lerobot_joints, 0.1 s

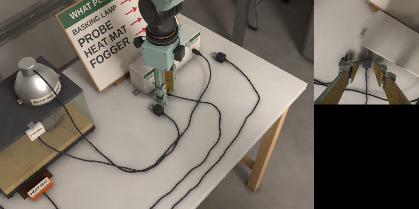R joints 5 53 97 0 31 -26, 848 -73 30, -1 0 -100, 37 -93 0, 50. Torso joints 163. Camera 299 456 943, 46 -41 -79, -71 -70 -6
{"j1.pos": 5.0, "j2.pos": 52.7, "j3.pos": 96.6, "j4.pos": -0.2, "j5.pos": 31.1, "j6.pos": -26.4, "grip.pos": 28, "t1.pos": 163.2}

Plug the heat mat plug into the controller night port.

{"j1.pos": 5.1, "j2.pos": 52.5, "j3.pos": 97.1, "j4.pos": -0.4, "j5.pos": 30.2, "j6.pos": -27.0, "grip.pos": 28, "t1.pos": 163.2}
